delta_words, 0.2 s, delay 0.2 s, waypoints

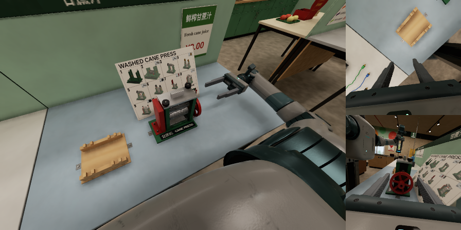R 205 387 454, -90 0 -43, -43 0 90, 90. L -430 250 61, 0 100 0, 97 0 -23, 63. Base. Head -26 52. Camera 1378, 0 79 61, 100 0 0

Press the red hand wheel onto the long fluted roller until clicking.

R right 1 up 4 away 1 tipaway 0 L right 0 tipaway 0 B500500500 E505500
